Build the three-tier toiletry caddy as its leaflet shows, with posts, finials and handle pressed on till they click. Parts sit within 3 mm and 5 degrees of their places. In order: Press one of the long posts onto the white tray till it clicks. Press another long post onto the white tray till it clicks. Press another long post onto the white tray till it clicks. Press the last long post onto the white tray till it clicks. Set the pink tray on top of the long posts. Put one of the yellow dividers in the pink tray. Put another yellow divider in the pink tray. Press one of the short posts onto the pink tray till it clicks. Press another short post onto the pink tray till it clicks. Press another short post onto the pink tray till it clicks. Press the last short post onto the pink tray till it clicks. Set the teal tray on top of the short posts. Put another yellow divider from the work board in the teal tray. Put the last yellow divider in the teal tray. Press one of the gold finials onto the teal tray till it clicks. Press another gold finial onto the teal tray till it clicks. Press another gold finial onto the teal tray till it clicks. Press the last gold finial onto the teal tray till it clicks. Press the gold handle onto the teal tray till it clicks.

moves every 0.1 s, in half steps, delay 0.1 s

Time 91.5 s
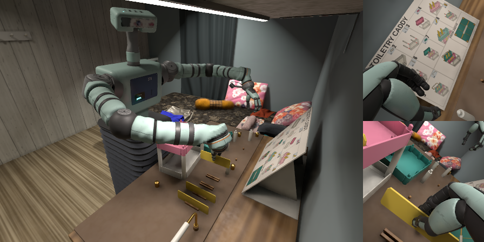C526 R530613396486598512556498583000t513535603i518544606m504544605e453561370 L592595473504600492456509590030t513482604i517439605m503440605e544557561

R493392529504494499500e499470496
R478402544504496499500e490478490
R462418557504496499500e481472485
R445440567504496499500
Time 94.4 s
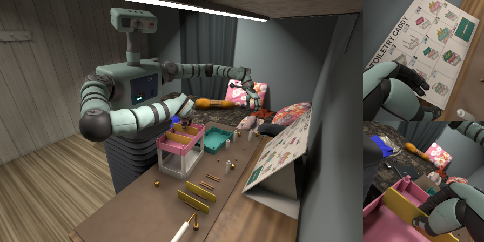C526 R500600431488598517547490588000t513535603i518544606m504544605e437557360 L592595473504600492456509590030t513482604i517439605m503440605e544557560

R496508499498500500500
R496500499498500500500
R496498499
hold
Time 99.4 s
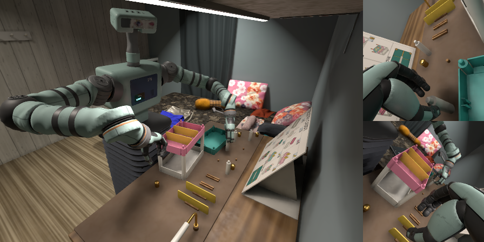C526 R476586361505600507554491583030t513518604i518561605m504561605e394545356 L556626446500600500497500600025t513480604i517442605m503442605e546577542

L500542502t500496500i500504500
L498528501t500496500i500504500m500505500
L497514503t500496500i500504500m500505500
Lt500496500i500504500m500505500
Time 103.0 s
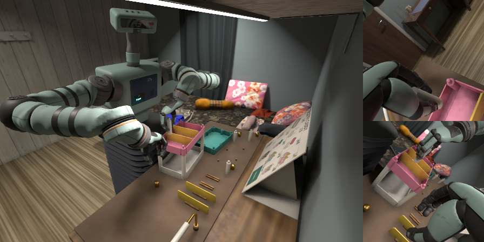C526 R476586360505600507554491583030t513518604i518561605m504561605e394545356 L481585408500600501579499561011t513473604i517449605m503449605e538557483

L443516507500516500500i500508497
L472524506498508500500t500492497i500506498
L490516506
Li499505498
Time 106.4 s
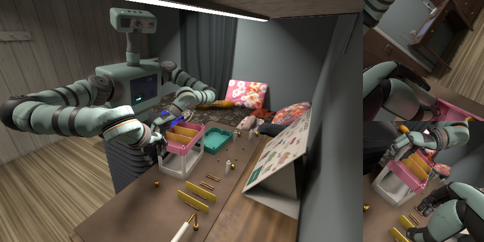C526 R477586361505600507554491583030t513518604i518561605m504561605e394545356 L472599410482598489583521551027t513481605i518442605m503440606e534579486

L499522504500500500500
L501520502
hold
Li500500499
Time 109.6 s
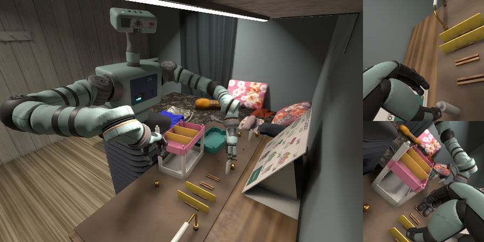C526 R477586360505600507554491583030t513518604i518561605m504561605e394545356 L546618403499600500498500600033t513483605i518438605m503438606e543573499

hold
hold
L500500502t500499500m500502499
L500518502t500494500i500504500m500506499
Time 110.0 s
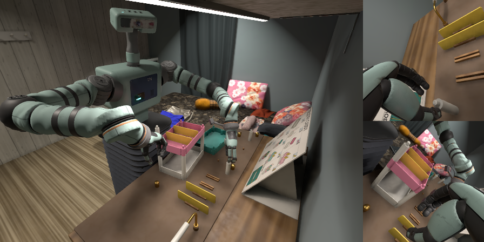C526 R476586360505600507554491583030t513518604i518561605m504561605e394545356 L546620403500600500497500600033t513483605i518438605m503438606e543574499

L500538502
L499550504t500495500i500504500m500505500
L499550504t500495500i500504500m500504500
L499540504t500496500i500504500m500504500
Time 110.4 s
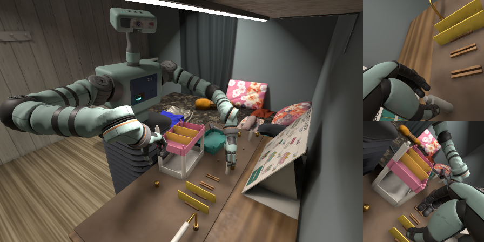C526 R476586360505600507554491583030t513518604i518561605m504561605e394545356 L546627402500600500497500600023t513478605i518442605m503443605e541579499

L500528502t500496500i500504500m500505500
L500514502t500495500i500504500m500504500
Lt500495500i500504500m500505500
L499498504t499500500i500504500m500499500
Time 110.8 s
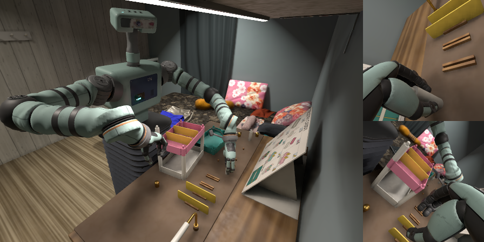C526 R476586360505600507554491583030t513518604i518561605m504561605e394545356 L547635402500600500497500600014t513474605i518446605m503448605e539582498

Lt500498499i500501500m501500500
Lt500492498i500502499m501502499
Lt501487496i500505498m500505498
Lt501486496i500506498
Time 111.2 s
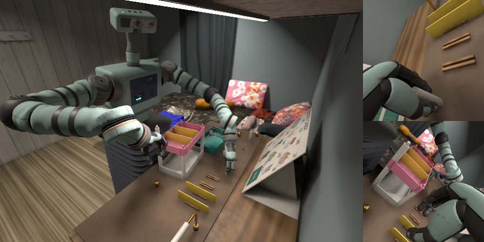C526 R476586360505600507554491583030t513518604i518561605m504561605e394545356 L547635403500600500497500600013t513474605i518448605m504448605e539582498

hold
Lt501488496i499506498
hold
hold
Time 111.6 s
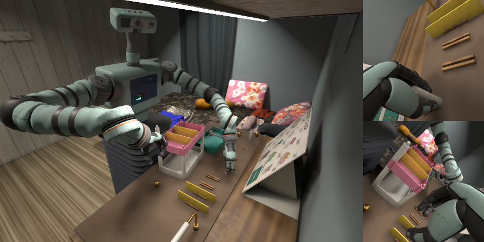C526 R476586360505600507554491583030t513518604i518561605m504561605e394545356 L547635403500600500497500600011t513472605i518448605m503449605e539582498

L498478501
L496454501
L484434500
L467422499
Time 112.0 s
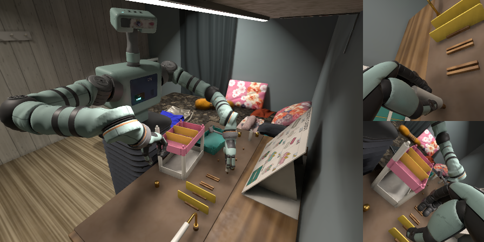C526 R477586360505600507554491583030t513518604i518561605m504561605e394545356 L546629402500600500497500600011t513472604i517448605m503449605e540580499

L450416495
L436416493t501487496i500508498m501506498
L430416492
L426418491i500508497
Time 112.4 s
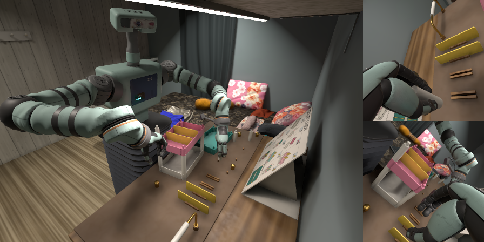C526 R476586360505600507554491583030t513518604i518561605m504561605e394545356 L534611401500600500497500600011t513472604i518448605m503449605e543572498

L424422493
L422426492
L418430491
L414436488
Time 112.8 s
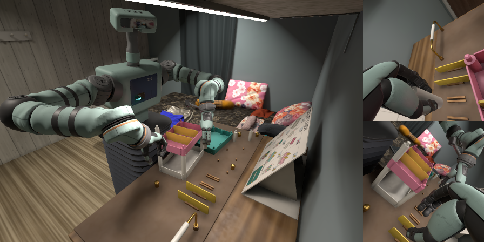C526 R476586360505600507554491583030t513518604i518561605m504561605e394545356 L517594398500600500497500600011t513472605i518449605m503449605e543562491

L412454488
L420472492
L446498496
L473518500500500502500
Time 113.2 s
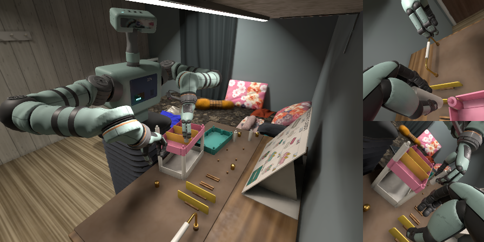C526 R476586360505600507554491583030t513518604i518561605m504561605e394545356 L499586395500600500497500600011t513472605i518449605m503449605e538554482

L491516502
hold
hold
hold
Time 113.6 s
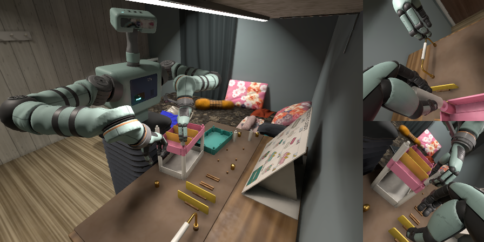C526 R477586360505600507554491583030t513518604i518561605m504561605e394545356 L498590395500600500497500600011t513472605i518449605m503449605e537556481

L499500504499500498500
L501504504497500495500
L501510504
L501514504
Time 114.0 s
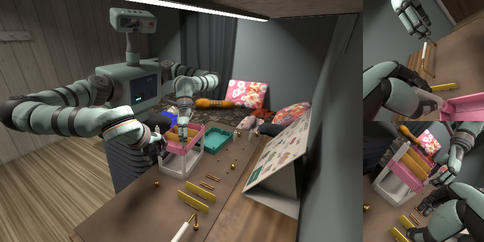C526 R476586360505600507554491583030t513518604i518561605m504561605e394545356 L498591395502600499497501600011t513472605i518449605m503449605e537556481

L499508504
hold
hold
L499500504t501490497i499505498m500504498
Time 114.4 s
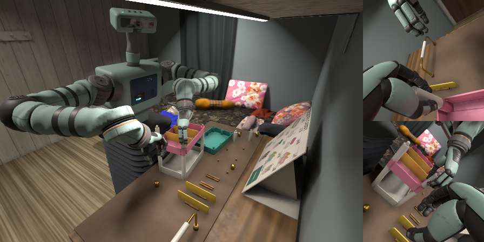C526 R476586360505600507554491583030t513518604i518561605m504561605e394545356 L498593395502600499497501600011t513472605i518449605m503449605e537558481

L499504504t500496499i500502499m500502499
Lt500501500i500499500m500499500
L500500502t500501500i500499500m500499500
L499504504494500499500t500502500i500498500m500498500
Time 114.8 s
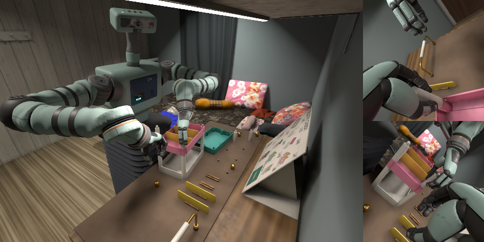C526 R476586360505600507554491583030t513518604i518561605m504561605e394545356 L498594395502600499497501600014t513474605i518447605m503448605e537558481

L501508506486500499500t500502500i500498500m500497500
L501514506477500501500t500506500i500494500m500493500
L498518508472500504500t500506500
L498518508477500503500
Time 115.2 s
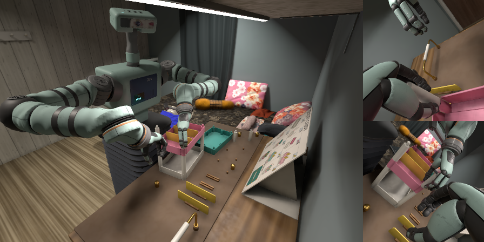C526 R476586360505600507554491583030t513518604i518561605m504561605e394545356 L498597395502599486497514599022t513477605i518443605m503443605e538563484

L499518506487500501500i500499501
L499520504494500499500
L499522504498500500500
L499520504
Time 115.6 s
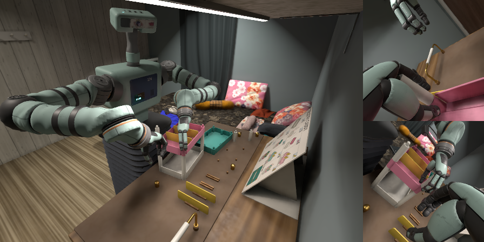C526 R476586361505600507554491583030t513518604i518561605m504561605e394545356 L498600395501597477497523597027t513480605i518441606m503440605e539571489

Li499501500
hold
Li499501499
L500512502t500502500i500499499m500498500
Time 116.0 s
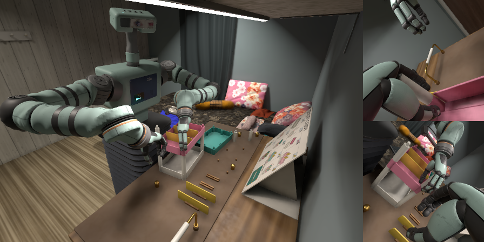C526 R476586361505600507554491583030t513518604i518561605m504561605e394545356 L498600396501597477497523597028t513481605i518440606m503440605e539572489

L500494502t500503500i500497500m500497500
L500472502i500497500
L500440502i500497500
L499416504i500499500
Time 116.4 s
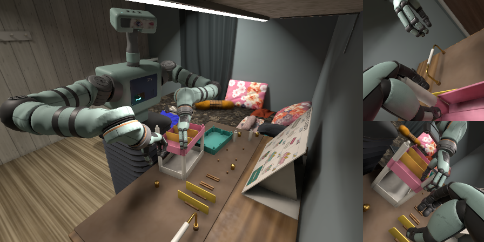C526 R477586360505600507554491583030t513518604i518561605m504561605e394545356 L498597395500597478497522597033t513483605i518438605m503438605e539570489

L497410503
L502420509i500501500
L526450529502506499500
L552482551504510499500
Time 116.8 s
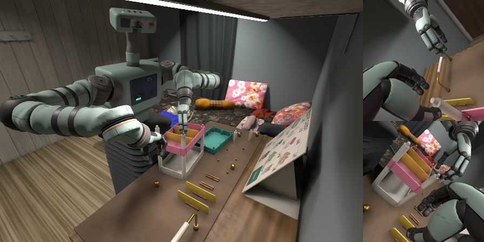C526 R476586360505600507554491583030t513518604i518561605m504561605e394545356 L498579397501597478498522597033t513483605i518437605m503438605e541558487

L565508564506512499500
L568522569506514499500
L568528571506514499500
L568528571506514499500
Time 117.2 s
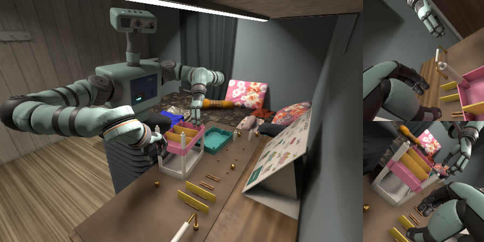C526 R477586361505600507554491583030t513518604i518561605m504561605e394545356 L513582410500598482507518598033t513483605i518438605m503438605e548558503

L568530569507514497500
L567530567507512497500
L568530569506512499500
L568530569506514499500
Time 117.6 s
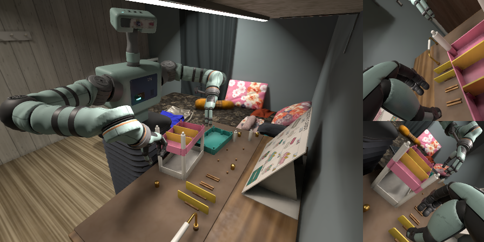C526 R476586360505600507554491583030t513518604i518561605m504561605e394545356 L528589425499599486517514598033t513483605i518438605m503438605e551562522

L568528569506514499500
L568528569507512497500
L566530569507512497500
L567530567507514497500
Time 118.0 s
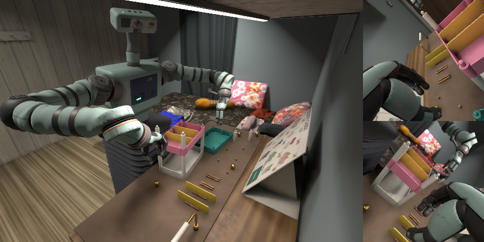C526 R476586361505600507554491583030t513518604i518561605m504561605e394545356 L545597442499600491528509596033t513483605i518438605m503438605e550564540

L567532567507514497500
L567532567507514497500
L567534567507514497500
L565538564507512497500
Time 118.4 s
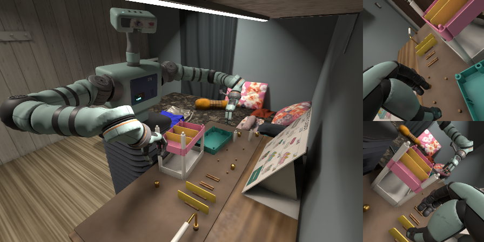C526 R477586361505600507554491583030t513518604i518561605m504561605e394545356 L558604455499600495537505593033t513483605i518438605m503438605e548565547

L560546561507512497500
L553550555507512497500
L535550537504510499500
L514546518502506499500
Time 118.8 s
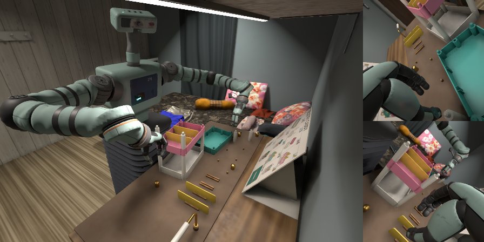C526 R477586361505600507554491583030t513518604i518561605m504561605e394545356 L571614468500600499545501589033t513483605i518438605m503438605e546568550

L503526507
L500506502
hold
hold
hold
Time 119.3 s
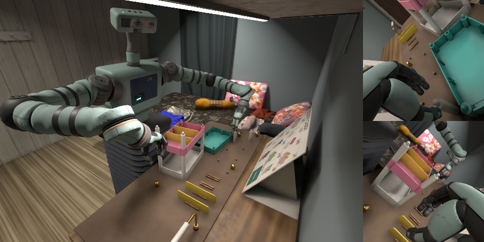C526 R477586361505600507554491583030t513518604i518561605m504561605e394545356 L572620469500600500547500588033t513483605i518438605m503438605e546571549

hold
hold
L498496500
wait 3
L498520501t500494500i500504500m500505500
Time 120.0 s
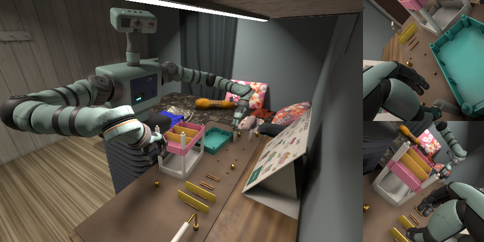C526 R477586361505600507554491583030t513518604i518561605m504561605e394545356 L572619469500600500547500588033t513483605i518438605m503438605e546571549

L497542503
L499550504i500504500m500505500
L500550502t500495500i500504500m500505500
L498542501t500495500i500504500m500505500
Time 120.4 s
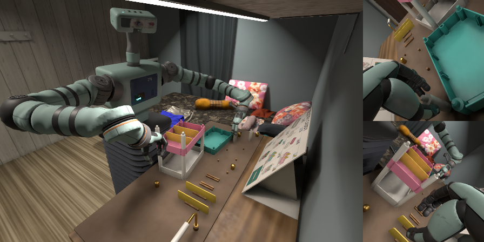C526 R477586361505600507554491583030t513518604i518561605m504561605e394545356 L572629469500600500547500588023t513478605i518442605m503443605e545576548

L498528501i500504500m500505500
L498514501t500495500i500504500m500505500
L498502501i500504500m500505500
Lt499500499i500504500m500500499
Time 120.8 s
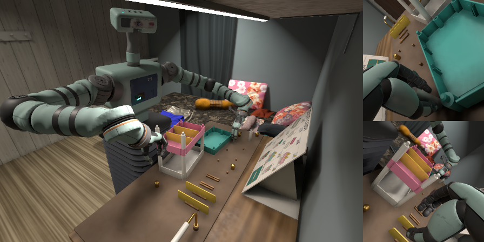C526 R477586361505600507554491583030t513518604i518561605m504561605e394545356 L572635469500600500547500588014t513474605i518447605m503448606e544579547

Li500505500
Li500503500
Lt501492498i500502499m501504499
Lt502487497i500503498m501505499
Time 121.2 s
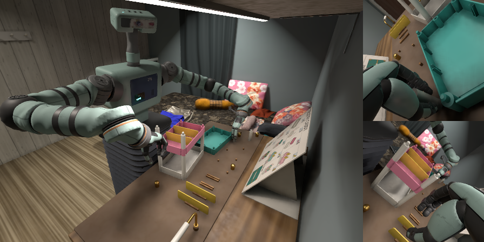C526 R477586361505600507554491583030t513518604i518561605m504561605e394545356 L572635469500600500547500588014t512475604i518450606m503448605e544579547

hold
Li500505498
Lm500505498
hold
hold
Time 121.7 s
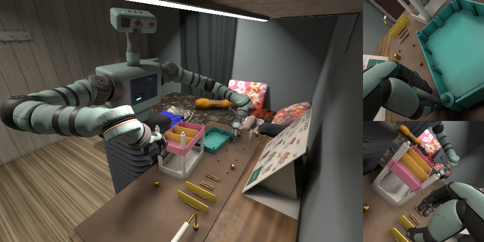C526 R477586361505600507554491583030t513518604i518561605m504561605e394545356 L572635469500600500547500588011t514472604i518449605m504448605e544579547

L498478501
L496458499500502500500
L485442493500508500500
L471432485500514500500
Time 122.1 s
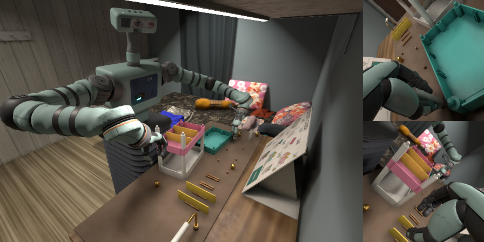C526 R477586361505600507554492583030t513518604i518561605m504561605e394545356 L571629469500600500548500588011t514472604i518449605m504448605e544577548

L452430475500518500500
L438432467500520500500t500488497i499507498m500506498
L432434464500520502500t500487496m500507497
L429438461500520502500i499508498
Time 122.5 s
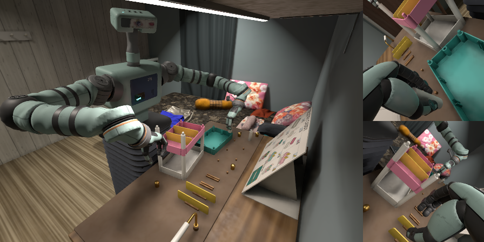C526 R477586361505600507554491583030t513518604i518561605m504561605e394545356 L560614462501600500560499580010t514472604i518450605m503448605e547571546

L427440459500520502500i499508497
L427440459500520500500
L425442460500520500500
L425444460500518502500
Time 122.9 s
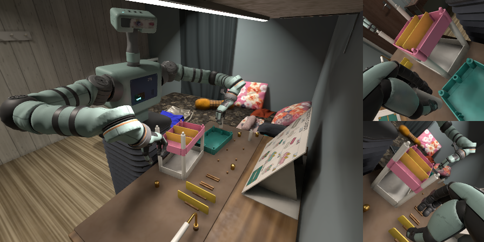C526 R477586361505600507554492583030t513518604i518561605m504561605e394545356 L544601453501600500571499570010t513472605i517450605m503449605e549566539

L425444460500520502500
L427444461500520502500t501488496i500506498
L431452461498518501500t500491497i500504498m501506498
L438464467498516500500
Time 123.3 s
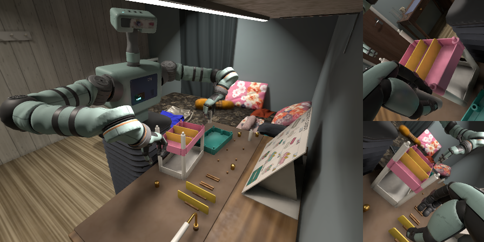C526 R476586361505600507554492583030t513518604i518561605m504561605e394545356 L528590444500600500581500559010t513472605i518450605m503449605e551561528

L459490480500512500500
L481512492i500505499
L494514499
hold
